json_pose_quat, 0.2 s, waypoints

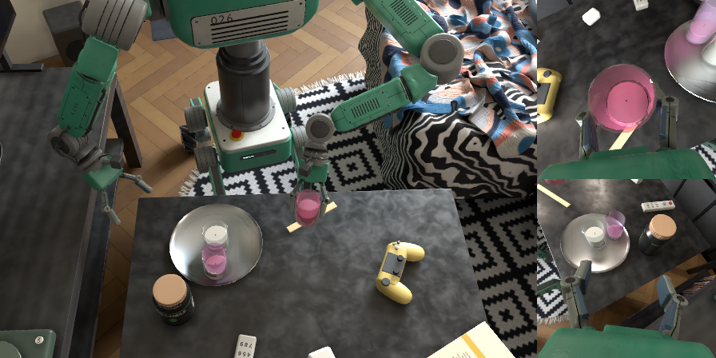R 455 -382 198, 54 45 -71, 64 -77 0, 94. L 526 39 106, 64 -32 -70, -45 -90 0, 63. Base. Camera 1226 -251 1316, -56 15 -82, 26 97 0
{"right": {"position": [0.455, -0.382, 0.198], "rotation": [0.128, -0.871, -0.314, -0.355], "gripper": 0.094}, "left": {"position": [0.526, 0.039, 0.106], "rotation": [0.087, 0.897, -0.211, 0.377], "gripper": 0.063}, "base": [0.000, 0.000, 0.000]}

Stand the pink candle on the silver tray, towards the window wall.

{"left": {"position": [0.505, -0.011, 0.105], "rotation": [0.103, 0.890, -0.237, 0.375], "gripper": 0.054}}
